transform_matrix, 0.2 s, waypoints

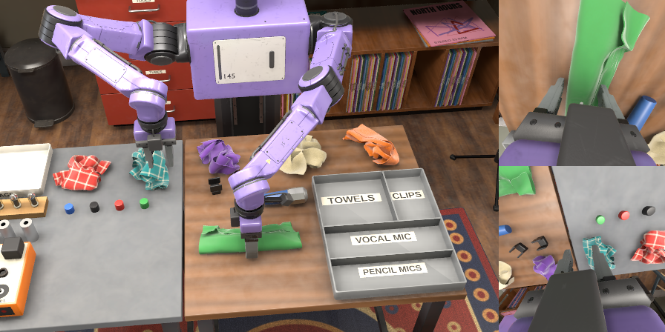R 420 -249 133, 1 0 -100, 1 -100 0, 39. L 603 -39 15, 1 0 -100, -100 2 -1, 66. Base. Camera 1461 -80 1177, -69 4 -72, 8 100 -2
right matrix: 1.000 0.010 0.005 0.420 0.010 -1.000 0.001 -0.249 0.005 -0.001 -1.000 0.133; gripper: 0.039
left matrix: -0.020 -1.000 0.005 0.603 -1.000 0.020 -0.003 -0.039 0.002 -0.005 -1.000 0.015; gripper: 0.066
base: 0.000 0.000 0.000

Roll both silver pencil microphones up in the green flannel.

right matrix: 1.000 0.010 0.013 0.419 0.010 -1.000 0.001 -0.248 0.013 0.000 -1.000 0.133
left matrix: -0.013 -1.000 0.001 0.599 -1.000 0.013 -0.001 -0.039 0.001 -0.001 -1.000 0.013; gripper: 0.071
